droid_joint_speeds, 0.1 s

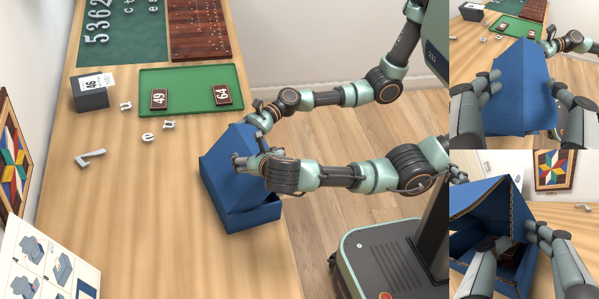R joints 9 -2 84 71 -30 22, 674 -112 928, 87 48 -11, 48 -87 -9, 1, tips 0 -9 145, 12 8 147, -12 10 146. L joints 49 0 57 57 -97 20, 650 38 1015, 2 -84 -55, -99 -8 9, 75, tips 0 47 146, 12 -45 146, -12 -46 146. Torso joints 728. Base. Camera 934 955 1957, -16 -70 -69, -98 22 0

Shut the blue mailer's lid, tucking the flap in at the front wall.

[0.00, 0.00, 0.00, 0.00, 0.00, 0.00, 1.00, 0.000, 0.025, -0.015, 0.000, -0.017, -0.011, 0.000, -0.015, -0.007, -0.13, 0.00, 0.18, -0.02, 0.08, 0.11, 0.41, 0.000, -0.013, 0.007, 0.000, 0.014, 0.001, 0.000, 0.014, 0.003, -0.001, 0.000, 0.000, 0.00]
